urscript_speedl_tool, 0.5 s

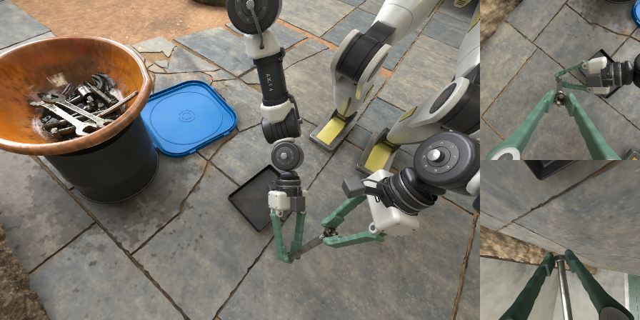R 177 633 137, 5 54 -84, 90 33 27, 23. L 230 479 148, -31 95 -8, 14 13 98, 23. Camera 747, 7 83 55, 100 -8 0

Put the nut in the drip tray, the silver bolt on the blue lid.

speedl(in_tool([0.000, 0.000, 0.000, 0.00, 0.00, 0.00]), a=5) # right
rq_move(254) # right
speedl(in_tool([0.000, 0.000, 0.000, 0.00, 0.00, -0.37]), a=5) # left
rq_move(253) # left
